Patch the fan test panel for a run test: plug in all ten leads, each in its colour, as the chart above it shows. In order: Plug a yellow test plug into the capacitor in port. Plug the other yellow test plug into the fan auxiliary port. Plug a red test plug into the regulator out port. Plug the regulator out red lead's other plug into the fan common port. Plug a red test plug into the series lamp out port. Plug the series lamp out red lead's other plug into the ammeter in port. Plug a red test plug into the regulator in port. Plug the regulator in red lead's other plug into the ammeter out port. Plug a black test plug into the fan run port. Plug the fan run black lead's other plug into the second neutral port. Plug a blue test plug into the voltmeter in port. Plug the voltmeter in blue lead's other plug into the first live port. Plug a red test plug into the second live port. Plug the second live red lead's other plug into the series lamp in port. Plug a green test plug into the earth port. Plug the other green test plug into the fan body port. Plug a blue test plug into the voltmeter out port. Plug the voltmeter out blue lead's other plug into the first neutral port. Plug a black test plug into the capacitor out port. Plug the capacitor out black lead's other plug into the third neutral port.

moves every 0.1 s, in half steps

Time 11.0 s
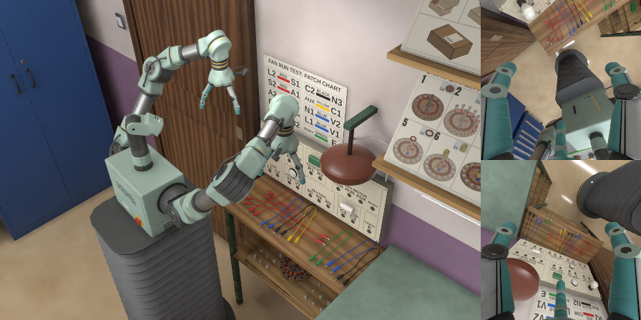C539 R519755546500600500436500577142t500418647i571541647m429541647e480719492 L467738625500600500564500423142t500582647i571459647m429459647e406710644

R496498501 L496498501
B499497499
B497489496
B494478492
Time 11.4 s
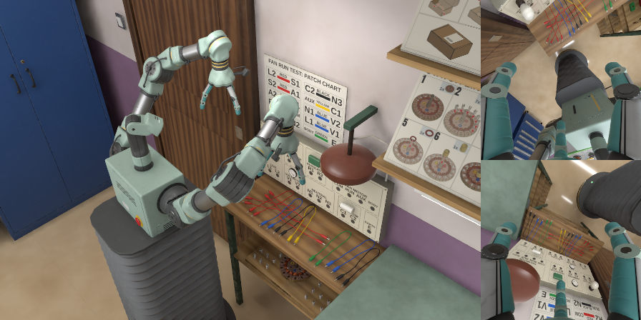C539 R519755544500600500437500577142t500418647i571541647m429541647e481719490 L468738624500600499563499423142t500582647i571459647m429459647e407710642

B491467488
R504500483 B488457485
B486449482
L501498489 B485443480
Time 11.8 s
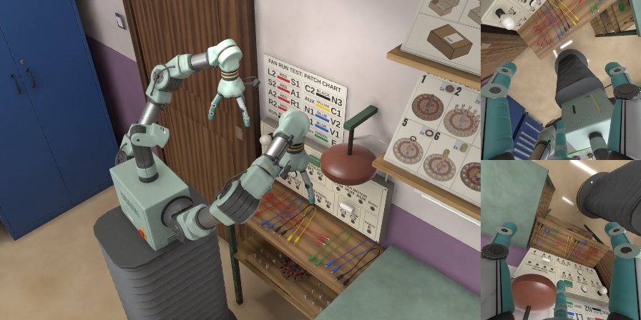C539 R526755520500600500440500580142t500418647i571541647m429541647e484720471 L478738602500600500560500420142t500582647i571459647m429459647e417710626

B484441479
B484441479
B484443480
B485447482
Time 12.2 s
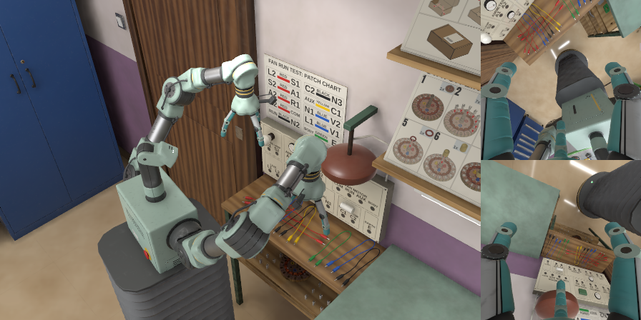C539 R533755490500600500445500583142t500418647i571541647m429541647e488719444 L491738574499600500555500417142t500582647i571459647m429459647e430710603

B487454484
B490463487
B493474490
B496485495
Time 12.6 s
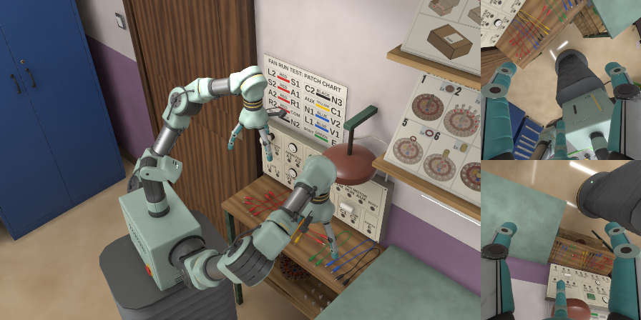C539 R537755471500600501448499585142t500418647i571541647m429541647e490719426 L497738557499600500552500415142t500582647i571459647m429459647e438710587

hold
hold
hold
hold
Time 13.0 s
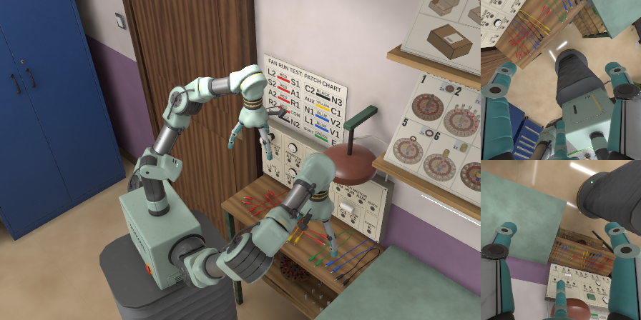C539 R536755474500600500448500585142t500418647i571541647m429541647e490719425 L496738560500600499552499415142t500582647i571459647m429459647e438710586

hold
hold
hold
hold
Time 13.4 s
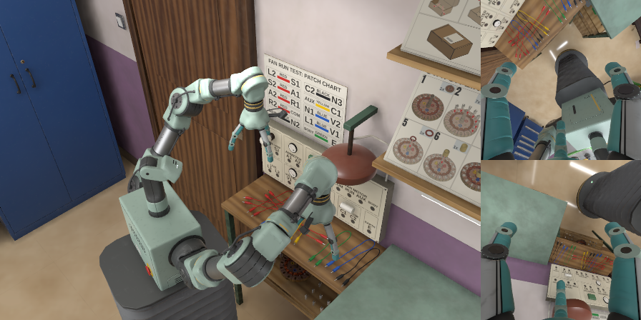C539 R537755471500600501448499585142t500418647i571541647m429541647e490719424 L497738557499600500552500415142t500582647i571459647m429459647e439710584

hold
hold
hold
hold
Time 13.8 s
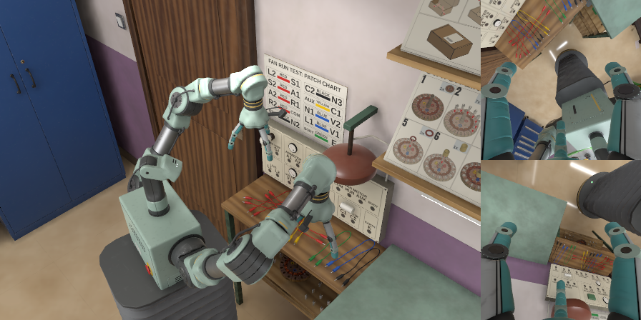C539 R536755473500600500448500585142t500418647i571541647m429541647e490719424 L496738558499600499552500415142t500582647i571459647m429459647e439710585

hold
R497502500 L496502498
R496516501e504518505 L494516502e504520499
R495534504e504536505 L495536504e504540499
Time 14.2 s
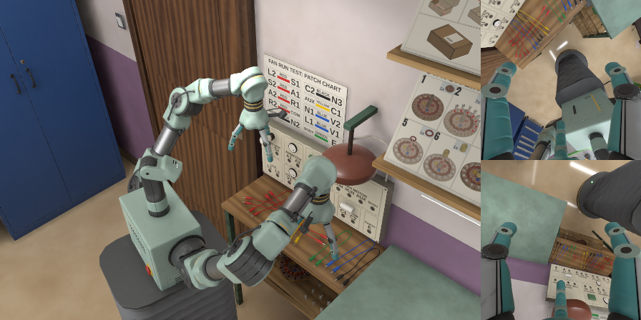C539 R536756472500600500448500585142t500418647i571541647m429541647e490720424 L496739558500600500552500415142t500582647i571459647m429459647e439710585

R495550504e504554505 L495554504e504556499
R497556503e504560505 L496558501e503562495
R497546500e502552506 L496548501e503556495
R497530500 L494530499e503538495
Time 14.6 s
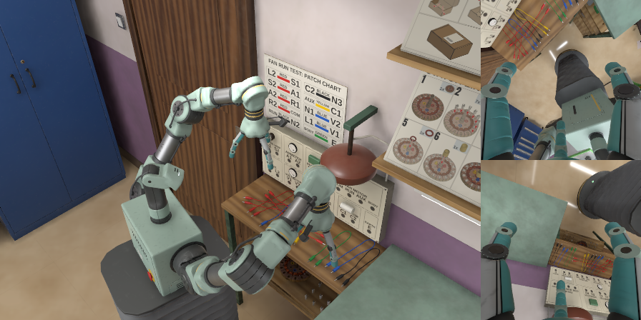C539 R537764472500600500448500585142t500418647i571541647m429541647e491728424 L497748558499600500552500415142t500582647i571459647m429459647e439718585

R494512499 Le503520495
hold
hold
hold
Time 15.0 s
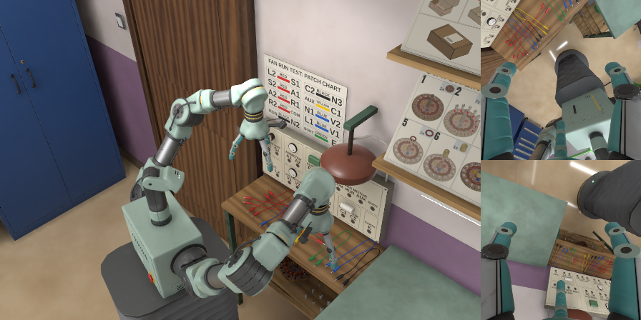C539 R536765472500600500448500585142t500418647i571541647m429541647e490730424 L496749558500600500552500415142t500582647i571459647m429459647e438720585

hold
hold
R514510470489488486500t500508500i493496500m507496500 L500510503500494500500t500492500i493504500m507504500
R533522436474472469500t500512500i490494500m510494500 L504524505499488498500t500488500i489506500m511506500
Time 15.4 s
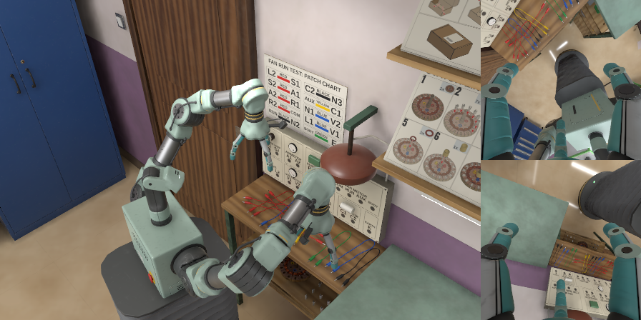C539 R537766471502600498446503584137t500423647i566538647m434538647e490730424 L497749558499600500553500415138t500577647i566462647m434462647e439720585

R556532389455448449500t500511500i491495500m509495500 L509550508497478497500t500489500i490506500m510506500
R573538359439426436500t500508499i491495499m509495499 L515572511496468495500t500492500i491505500m509505500
R578534352427410434500t500506500i491495500m509495500e451560406 L520590515496458495500t500494500i490506500m510506500
R576532366421402436500t500505500i491494500m509495500 L522600518495452494500t500495500i490506500m510506500
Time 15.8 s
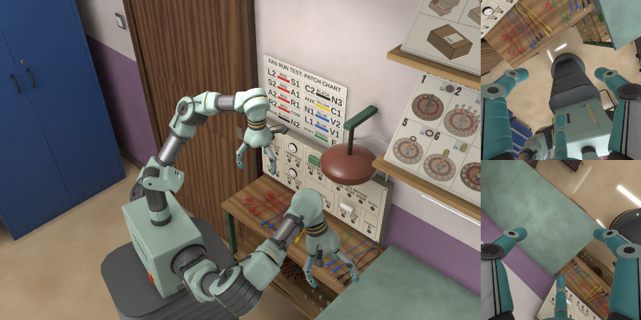C539 R549772450536590478428542554111t500435647i554531647m446531647e484734414 L499760560501600499566498425110t500565647i554469647m446469647e441725593

R566528398420398441500t500506500i490494500m510494500 L525606518495450494500t500494500i491506500m509506500
R555526431423398447500t500507500i490494500m510494500 L525608518493448495500t500493500i490506500m510506500
R543528470428402453500t500508500i490495500m510494500 L525608518495448494500t500492500i490506500m510506500
R534532500436406457500t500508500i490494500m510494500 L525608518495448494500t500492500i490505500m510505500
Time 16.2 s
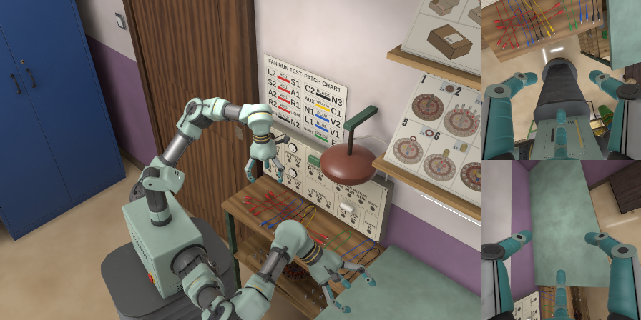C539 R559776439571566476431572494087t500444647i542525647m458524647e477748399 L504776562504600497583495445086t500557647i542476647m458476647e446734604

R526538531447412461500t500508500i490494500m510494500 L525608518496448493500t500491500i490506500m510506500
R519542554459416464500t500508500i490494500m510494500 L525608518496450493500t500491500i489506500m511506500
R514546574473420468500t500508500i489494500m511494500 L525608518498450494500t500492500i489506500m511506500
R510546588486426470500t500512500i489494500m511494500 L525608518498448494500t500488500i489506500m511506500
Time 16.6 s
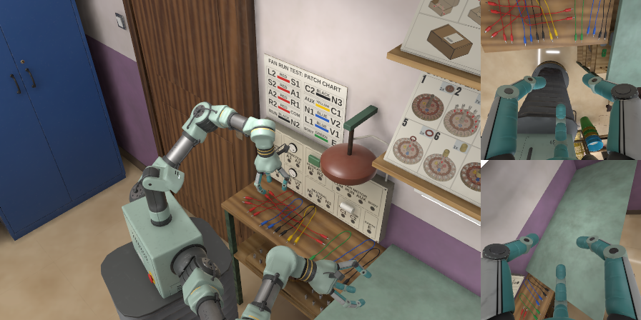C539 R563782447588548499457577453061t500454647i530517647m470517647e476766390 L508792565508600497594491468059t500545647i529483647m471483647e450744612

R509546599498430476500t500512500i495497500m505497500 L525610518498448494500t500488500i489506500m511506500
R509544604509436480500t500512500i496498500m504498500 L525610518496448493500t500487500i489507500m511507500
R513544609520440483500t500506500 L525610518498448491500t500487499i495503499m505503499
R514542611528444487500t500507498i488493496m512493496 L525608518499448493500t500487499i495503499m505503499
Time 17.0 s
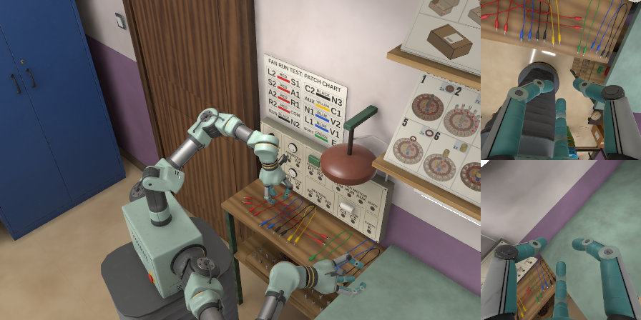C539 R566789463588538529483582446044t500467647i524514647m476514647e477779386 L513809568512599499599488495032t500528647i519489647m481489647e454754616

R519540611535448492500t500504500i499499500m501499500 L525608518499448493500t500490500i498501500m502501500
R525538612541450497500t500506499i494497498m506496498 L527608517502450493500t500494498i489506496m511506496
R531538612545454501500t500514496i487493494m513492494 L527608517502450493500t500498500i498501500m502501500
R534540612547454503500t500501501i504502501m496502501 L527610517502450493500t500494498i493504497m507504497
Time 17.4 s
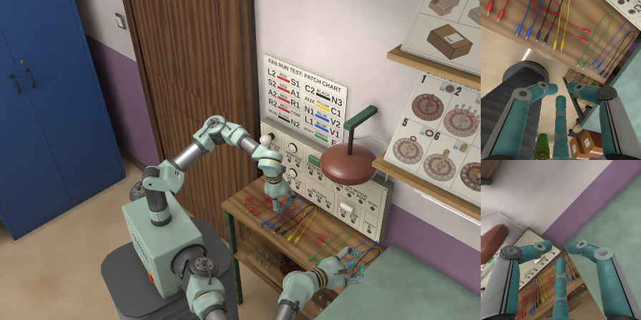C539 R569795480577527557496592462019t500478644i513508643m487507643e484786388 L517825570515599503597485520017t500521646i513493645m487493645e458764618

R536546616546456506500 L525608518502448493500t500485494i485509491m515509491
R536550618545456507500 L525608518501448492500t500501500i501499500m499499500e532580497
R531558622542454510500t500498500 L525608518502448493500t500504503i508495504m492495504e532580492
R525566625538452508500 L527608517502450493500e531584490
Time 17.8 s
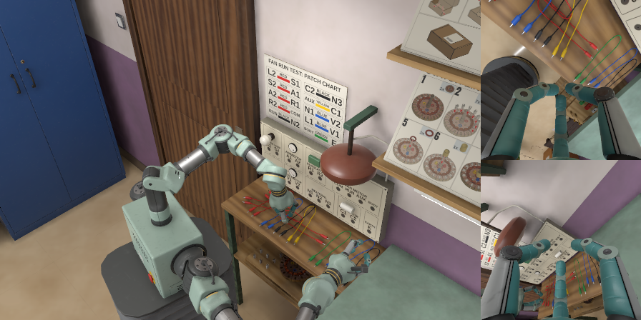C539 R575802498561514578499599483038t500472647i524513647m476513647e496793393 L522842573516598509587482545015t500518646i513493645m487493645e462775619

R515576628532450507500 L526608515503450495500
R504584630528448505500 L526606515505450493500i502499501
R485594632521444503500e601542590 L524606516505450493500
R466602635514440501500 L524606516505450493500
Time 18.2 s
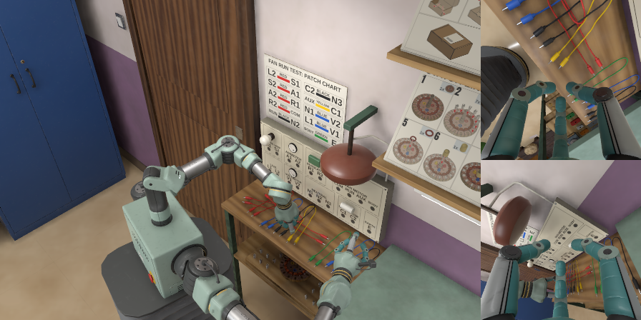C539 R575815518537504593498600497039t500472646i524514647m476513647e511801404 L526858576516598515572478565020t500518647i515491647m485491646e467786616

R442616631508434501500 L520604517505452493500
R426624624503430497500 L518600516503454495500
R419618603497434497500 L514584514503460495500
R423600579495442497500 L509564511503470497500
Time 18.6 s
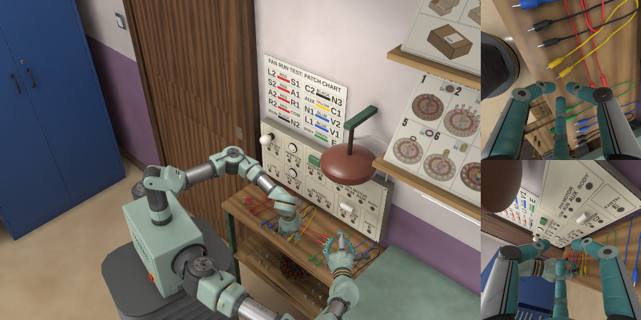C539 R565833536504502600499600498039t500472646i524514647m476514647e524806420 L529873578514597520555476580020t500518647i515491647m485491646e470797613

R442566549496460498500 L505540506503480497500
R464536525496476498500
hold
hold
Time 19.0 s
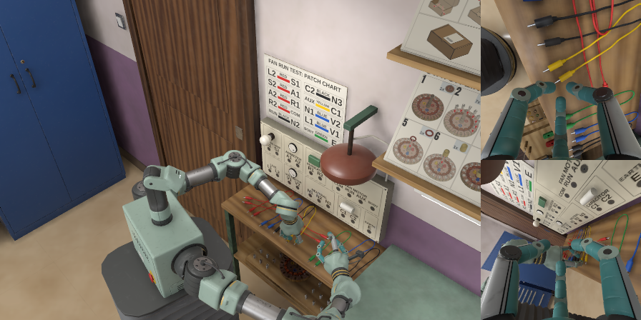C539 R559839540491503600500600497039t500472646i524514647m476514647e528809427 L530877579513597522549474583020t500518647i515491647m485491646e471801611

hold
hold
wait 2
R496494501 L496496501
R494492502 L493494501
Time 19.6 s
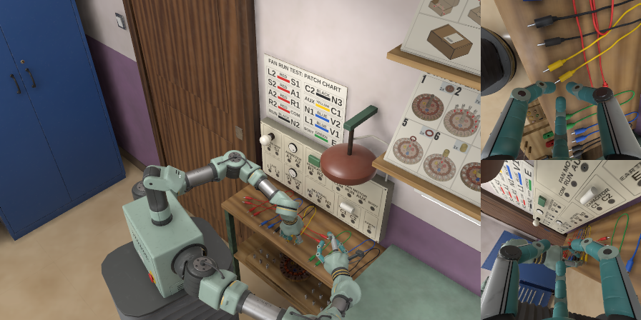C539 R559839540490504599501600496039t500472646i524514647m476514647e528809428 L530877579513597522550474583020t500518647i515491647m485491646e471801611

hold
L496494501
hold
hold
hold
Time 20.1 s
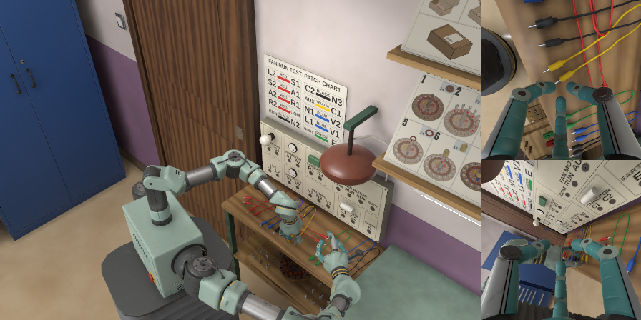C539 R559839541490504599501600496039t500472646i524514647m476514647e528809428 L529877579513597522549474583020t500518647i515491647m485491646e470801611

Lt500484497i501500500m499500500
Lt500475487
Lt500471479
Lt500474475
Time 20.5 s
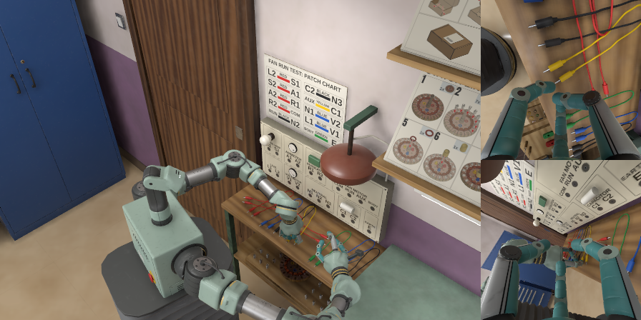C539 R559839541490504599501600496039t500472646i524514647m476514647e528809428 L529877579513597522549474583016t500489630i516491647m484491646e470801611

Lt500480476
Lt500486481
Lt500494484
Lt500498493
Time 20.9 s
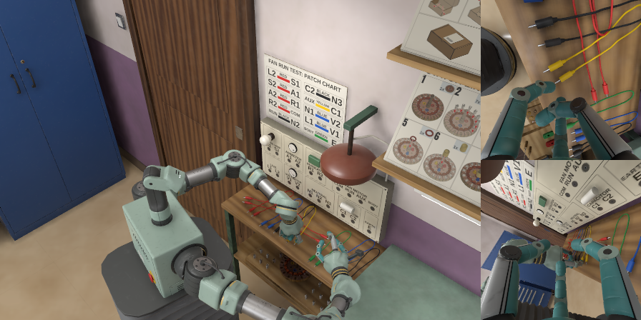C539 R559839540490504599501600496039t500472646i524514647m476514647e528809428 L529877579513597522549474583028t500472605i516491647m484491646e470801611

Lt500500496
Lt500501496
hold
Lt500500496
Lt500500498
hold
L497498503
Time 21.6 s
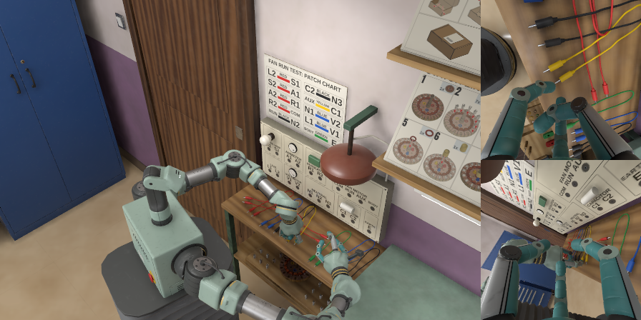C539 R559839541490504599501600496039t500472646i524514647m476514647e528809428 L529877579513597522549474583027t500473599i516491647m484491646e470801611

L499504506t500500501
L502512512499502498500
L507526521t500499502
L510536528500504500500
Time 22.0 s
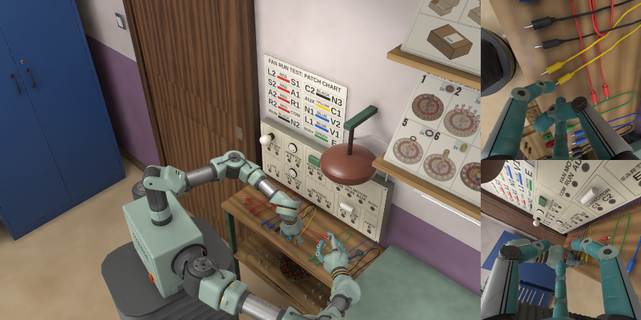C539 R559839540490504599501600496039t500472646i524514647m476514647e528809428 L530879580514597522550474583028t500472601i516491647m484491646e470802611

L510542528500504500500t500499502
L509542524
L504534515t500500501
L502522509
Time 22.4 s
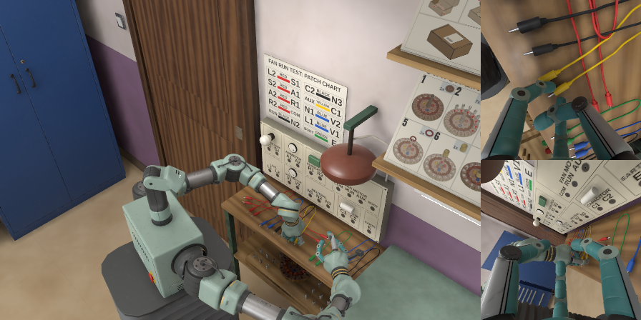C539 R559839541490504599501600496039t500472646i524514647m476514647e528809428 L532885584514597522551475582028t500471602i516491647m484491646e470807611

L498512504
hold
Li501499500
Li502498501m499499500
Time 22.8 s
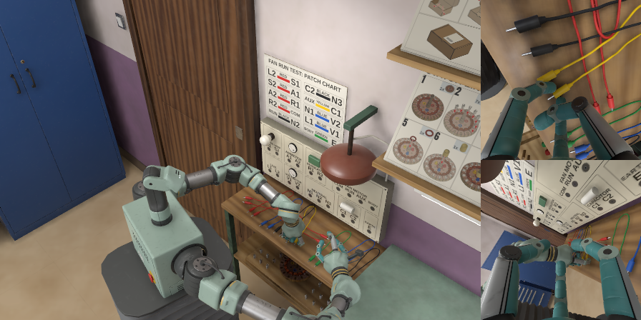C539 R559839540490504599501600496039t500472646i524514647m476514647e528809428 L532886584514597522551474582027t500472602i516491646m484491646e470808611

Li503497501m499499501
Li504496502m499498501
Li505496502m498498501
Li505496502m498498501
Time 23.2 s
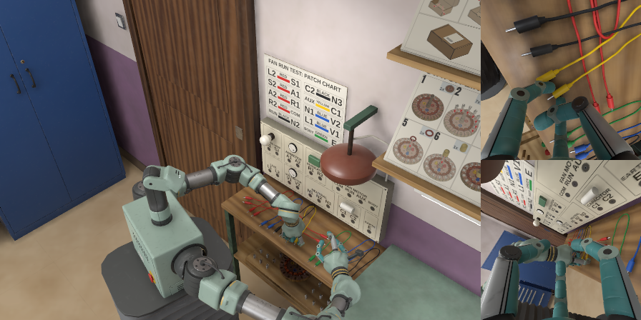C539 R559839540490504599501600496039t500472646i524514647m476514647e528809428 L532886584514597522551474582028t500471602i516490646m484490646e469808611

Li501499502m501500501
Li486509494m515509493
hold
L498500501
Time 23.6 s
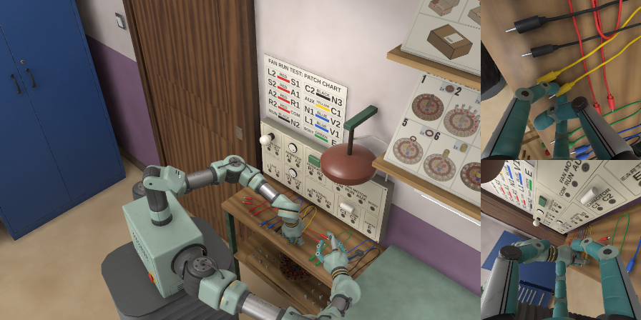C539 R559839541490504599501600496039t500472646i524514647m476514647e528809428 L532887584514597522551474582018t500471602i512496645m490497644e469808611

Li491501496m508501497
Lm508499497
hold
Lt500500499
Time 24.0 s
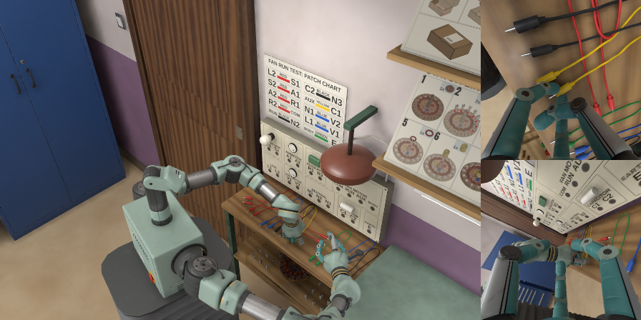C539 R559839541490504599501600496039t500472646i524514647m476514647e528809428 L532887584514597522551474582019t500472602i511496645m489496644e469808611

Lt500501498
hold
hold
hold
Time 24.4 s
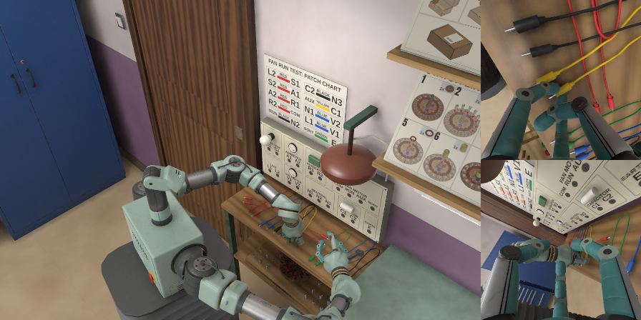C539 R559839541490504599501600496039t500472646i524514647m476514647e528809428 L532887584514597522551474582018t500472600i511496645m489496644e469808611

hold
hold
Re506486508
Re510474512
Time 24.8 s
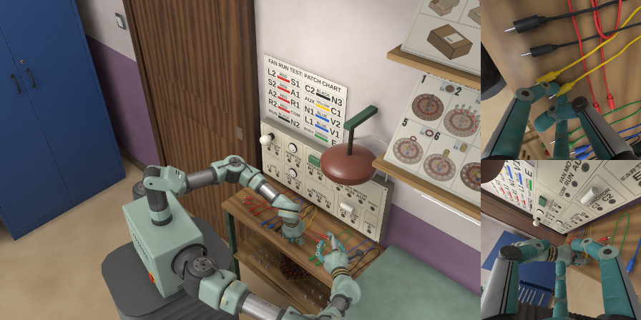C539 R559839540490504599501600496039t500472646i524514647m476514647e528808428 L532887584514597522551474582018t500473601i511496645m489496644e469808611

Re514464517
Re515464521
Re516462526
Re516460526
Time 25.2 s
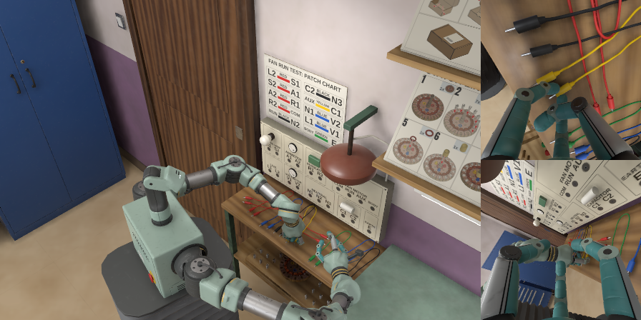C539 R559839541490504599500600496039t500472646i524514647m476514647e530803430 L532886584514597522551474582018t500473600i511496645m489496644e469808611

Re516458528 Le502502496
R496498501500500500500e518460532
Re514462530 Le502504496
hold
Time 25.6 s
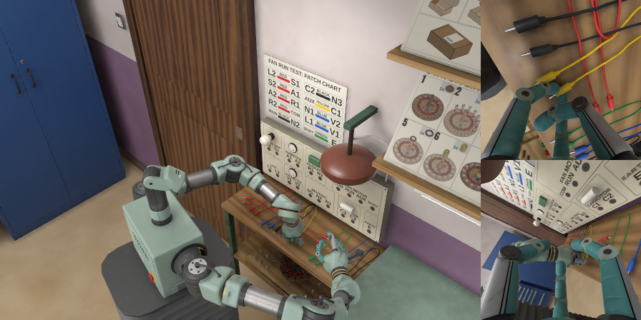C539 R558839541490503599500600497039t500472646i524514647m476514647e532797433 L532886584514597522551474582018t500472600i511496645m489496644e470808611

hold
hold
hold
hold
R498498501 L496490501
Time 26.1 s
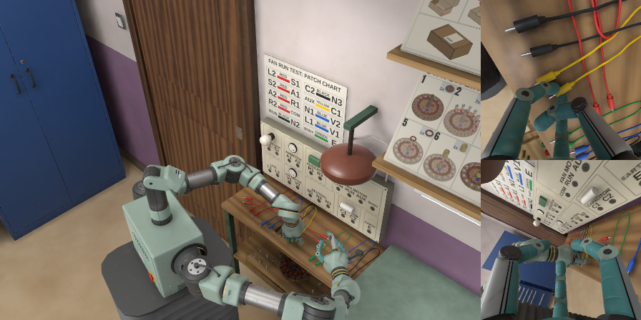C539 R559839541490503599500600497039t500472646i524514647m476514647e533795434 L532887584514597522551474582018t500473600i511496645m489496644e469808611

R500498500503500500500 L497480500500502500500
R498500501507500499500 L499462498502508499500
R498502504514500501500e501538504 L503448495503516500500
R497502505520500502500 L511442485505534503500
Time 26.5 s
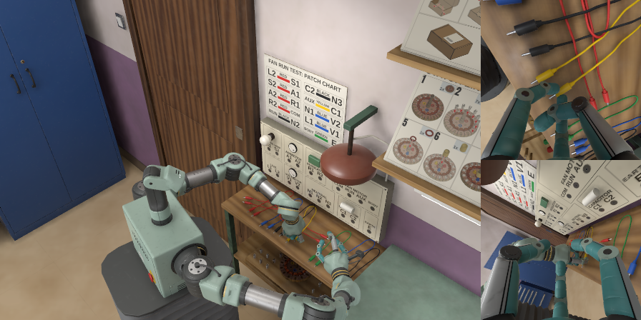C539 R559839541490500600500600500039t500472646i524514647m476514647e533796435 L533882584515596522555474579018t500472600i511496645m489496644e469805612

R496504508523502502500 L518446478507552505500
R496504508525502502500 L526456468509572508500
R496504511527502501500 L532464463511584507500
R495506512527500501500 L532474460514592507500
